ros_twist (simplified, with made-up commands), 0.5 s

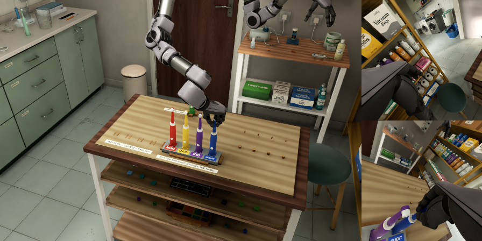R 442 -450 199, 7 8 -99, 30 95 10, 0, tips 15 39 123, 21 52 125, 5 56 125, -12 43 56, -28 40 51. L 521 278 461, 0 0 -100, -100 0 0, 96, tips 15 12 123, 26 -105 124, 5 -106 125, -16 -106 122, -40 -102 103. Base. Camera 1024 -1324 953, -54 61 -58, 75 66 0

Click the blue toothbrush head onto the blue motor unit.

right_twist: {linear: {x: -0.002, y: 0.000, z: 0.012}, angular: {x: 0.00, y: 0.00, z: 0.00}}
right_gripper: {position: 0.000}
right_thumb: {thumb_x: 0.000, thumb_y: 0.000, thumb_z: 0.000}
right_index: {index_x: 0.000, index_y: 0.000, index_z: 0.000}
right_middle: {middle_x: 0.000, middle_y: 0.000, middle_z: 0.000}
right_ring: {ring_x: 0.000, ring_y: 0.000, ring_z: 0.000}
right_little: {little_x: 0.000, little_y: 0.000, little_z: 0.000}
left_twist: {linear: {x: 0.000, y: 0.000, z: 0.000}, angular: {x: 0.00, y: 0.00, z: 0.00}}
left_gripper: {position: 0.096}
left_thumb: {thumb_x: 0.000, thumb_y: 0.000, thumb_z: 0.000}
left_index: {index_x: 0.000, index_y: 0.000, index_z: 0.000}
left_middle: {middle_x: 0.000, middle_y: 0.000, middle_z: 0.000}
left_ring: {ring_x: 0.000, ring_y: 0.000, ring_z: 0.000}
left_little: {little_x: 0.000, little_y: 0.000, little_z: 0.000}
cmd_vel: {linear: {x: 0.000, y: 0.000}, angular: {z: 0.000}}
